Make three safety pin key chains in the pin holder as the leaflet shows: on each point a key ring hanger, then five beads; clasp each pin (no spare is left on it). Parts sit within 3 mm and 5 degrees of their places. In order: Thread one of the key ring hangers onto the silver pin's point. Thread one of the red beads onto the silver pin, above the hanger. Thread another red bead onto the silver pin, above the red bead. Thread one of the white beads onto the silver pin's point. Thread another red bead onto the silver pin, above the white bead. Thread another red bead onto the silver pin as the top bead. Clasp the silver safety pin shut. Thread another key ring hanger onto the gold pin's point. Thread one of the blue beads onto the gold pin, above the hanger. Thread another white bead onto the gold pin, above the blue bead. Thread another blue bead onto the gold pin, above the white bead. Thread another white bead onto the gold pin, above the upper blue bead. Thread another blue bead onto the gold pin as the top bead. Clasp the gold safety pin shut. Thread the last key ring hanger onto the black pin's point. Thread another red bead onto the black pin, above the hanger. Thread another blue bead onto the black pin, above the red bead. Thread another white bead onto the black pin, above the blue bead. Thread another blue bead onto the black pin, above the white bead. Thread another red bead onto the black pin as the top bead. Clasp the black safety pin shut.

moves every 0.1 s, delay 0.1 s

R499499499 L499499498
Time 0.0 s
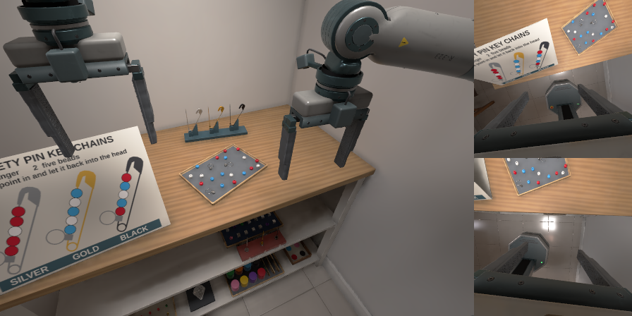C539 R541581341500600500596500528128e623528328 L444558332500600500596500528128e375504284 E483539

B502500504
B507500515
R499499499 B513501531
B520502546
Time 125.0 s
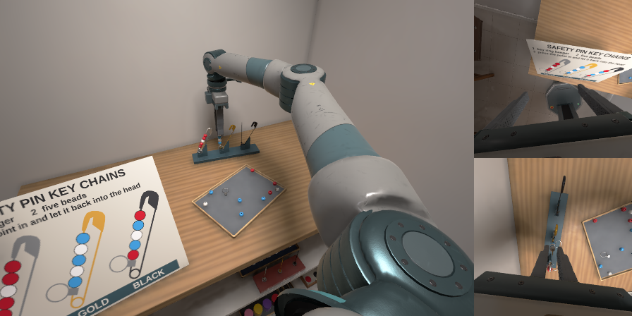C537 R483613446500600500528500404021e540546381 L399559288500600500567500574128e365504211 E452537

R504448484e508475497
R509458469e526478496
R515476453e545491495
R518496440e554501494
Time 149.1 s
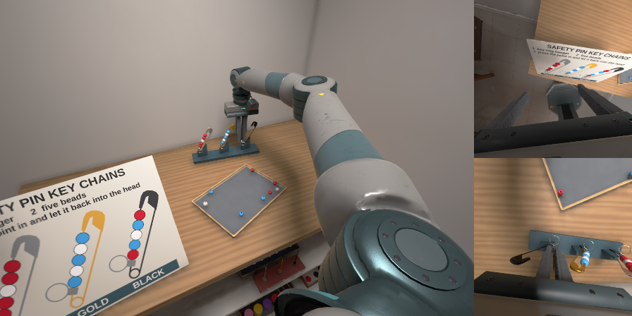C537 R505630454500600500404500474009e549553381 L399559288500600500567500574128e365504211 E452537

hold
hold
R500498498501501500500
hold
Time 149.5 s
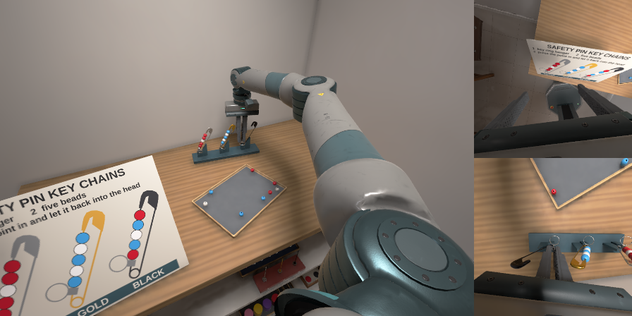C537 R505630455500600500401500486009e548553381 L399559288500600500567500574128e365504211 E452537

hold
hold
hold
R501499498500500500510
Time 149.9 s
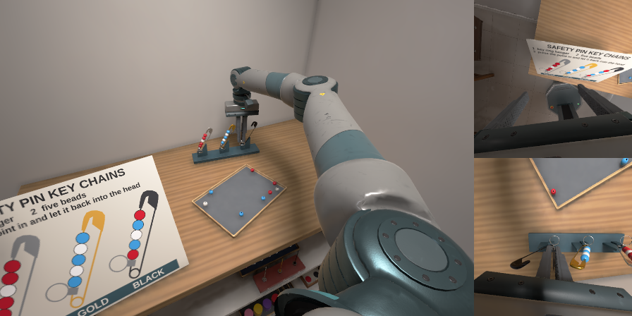C537 R505630455500600500401500486009e549553381 L399559288500600500567500574128e365504211 E452537

R501498498500500500506
hold
hold
R500493498
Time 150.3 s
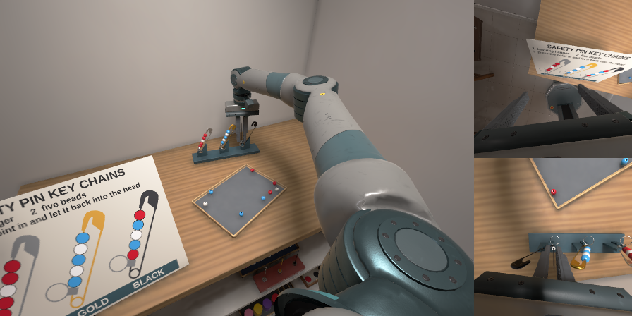C537 R505630454500600500401500486015e549553381 L399559288500600500567500574128e365504211 E452537

R500485498
R500471498
R500455498
R500443498
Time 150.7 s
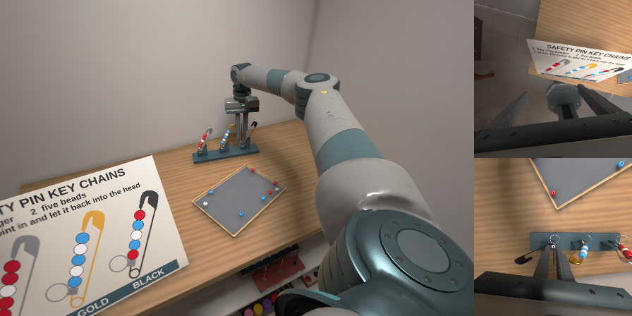C537 R505625454500600500401500486015e550551381 L399559288500600500567500574128e365504211 E452537

R500435498
R503435492500496500507
R507439481500488500500
R513454465500481500500
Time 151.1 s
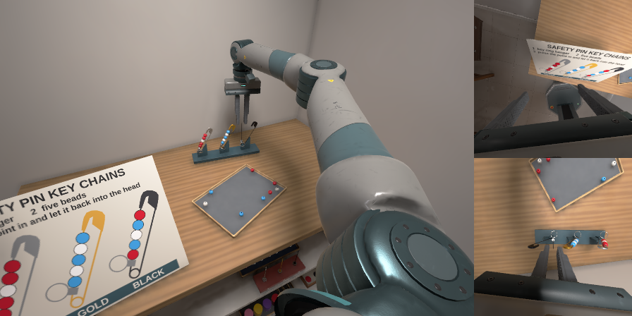C537 R505605454500600500401500484022e550543381 L399559288500600500567500574128e365504211 E452537

R519476450500477500500e555492489
R523496440499475500500
R524512434499475500500
R524520432499474500500
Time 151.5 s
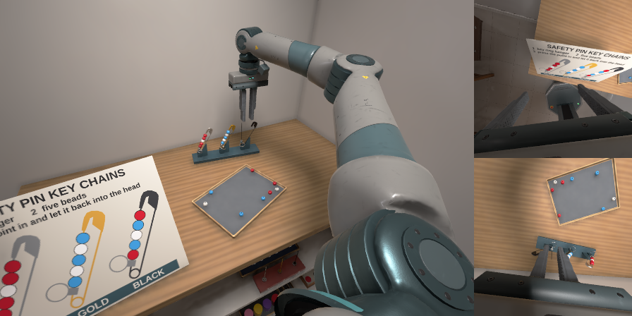C537 R511598439500600501408500461022e566540377 L399559288500600500567500574128e364504211 E452537

R524524432499474500500
R524526432499474500500
R524528432498474500500
R523530433498474500500
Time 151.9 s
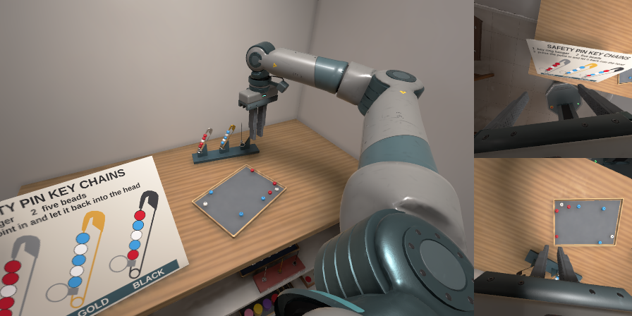C537 R518605419500600502423501436022e586546370 L399559288500600500567500574128e364504211 E452537

R523533435498474500500
R522537438499474500500
R520544443499474500500
R516549453499474500500
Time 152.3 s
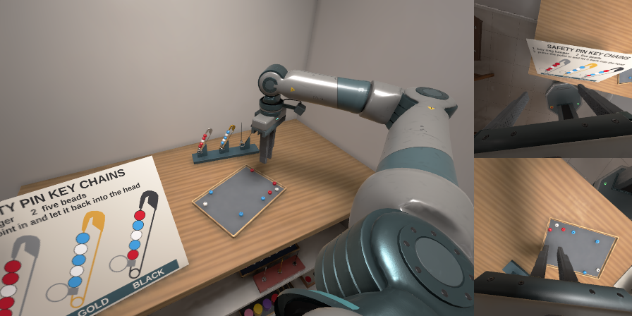C537 R526618397500600502447501415022e603554359 L399559288500600500567500574128e364504211 E452537

R512551466498474500500
R507545479499474500500
R503535489499474500500
R502524494500477500500
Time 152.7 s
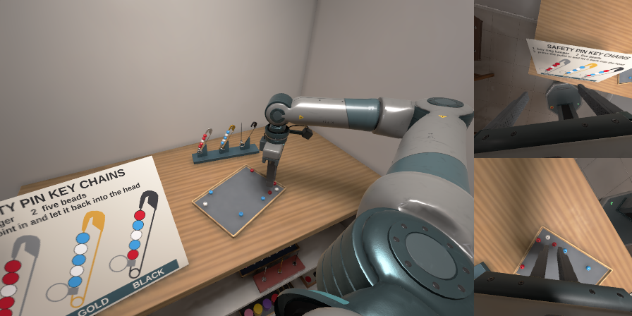C537 R529632389500600501470501405022e607556356 L398559288500600500567500574128e364504211 E452537

R501513497
R500506498
hold
hold
